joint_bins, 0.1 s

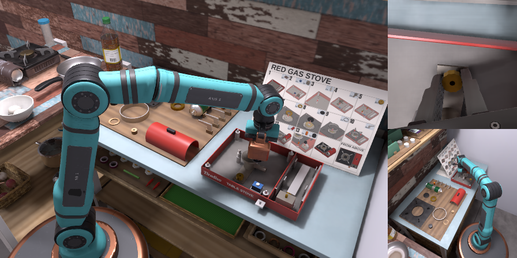R joints 32 11 96 0 73 118, 651 -375 33, 0 0 -100, 49 -87 0, 23. Camera -112 -799 830, 55 54 -64, 70 -71 0

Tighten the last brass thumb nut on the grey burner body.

128 128 128 128 128 150 46
